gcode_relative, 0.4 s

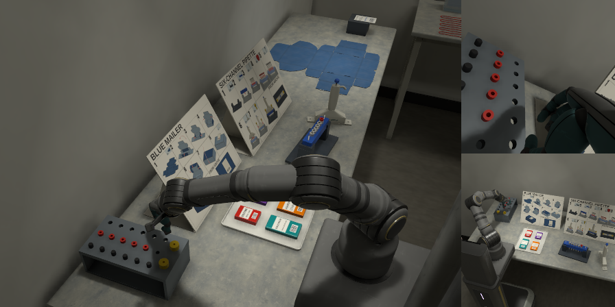R 555 118 138, -3 1 -100, 84 -54 -3, 12, tips 14 22 90, 14 57 92, 6 37 62. Base. Camera 104 736 991, 30 -72 -63, -92 -40 2

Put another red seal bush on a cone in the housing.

G91 G1 X13.6 Y27.2 Z-22.2 A-0.4 B-0.7 C0.0 S12.4
